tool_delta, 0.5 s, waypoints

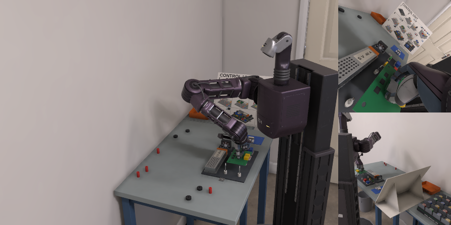R 279 903 1497, 0 100 0, 43 0 90, 27, tips 13 19 104, 20 59 105, 6 59 105, -8 36 47, -18 35 42. Base. Camera 992, -2 41 91, 100 5 0

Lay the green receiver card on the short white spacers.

R517500511499501500486t502518495i499490498m500491497r500500500l500500500 B500500500
